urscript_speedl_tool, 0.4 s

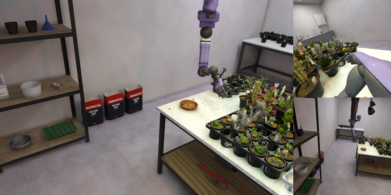R 649 780 1610, 69 59 -42, -53 2 -85, 93, tips 15 -20 117, 21 115 112, 4 117 115, -13 119 111, -28 114 89. Base. Camera 941, 1 46 89, 100 -2 0

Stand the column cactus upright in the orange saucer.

speedl(in_tool([0.122, -0.012, 0.181, 0.46, 0.06, -0.34]), a=5)
rq_move(0)
set_thumb([0.000, 0.000, 0.000])
set_index([0.000, 0.000, 0.000])
set_middle([0.000, 0.000, 0.000])
set_ring([0.000, 0.000, 0.000])
set_little([0.000, 0.000, 0.000])
set_base([0.000, 0.000, 0.000])
